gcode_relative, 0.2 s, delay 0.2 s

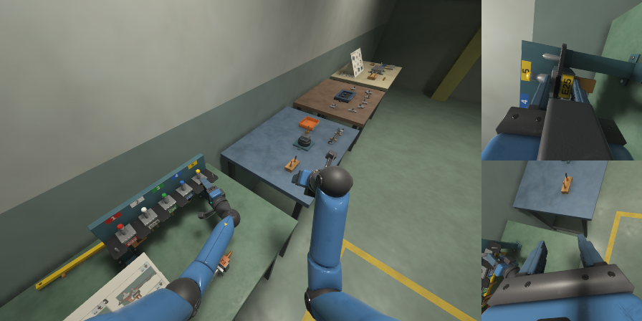R 561 -225 358, 65 -1 -76, -24 -95 -19, 61. L 698 173 188, 80 60 1, 1 0 -100, 42. Base. Head 0 42. Camera 116 1 870, 74 0 -67, 0 -100 0

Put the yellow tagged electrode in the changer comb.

T2 G91 G1 X0.0 Y0.0 Z0.0 A0.0 B0.0 C0.0 S62.0
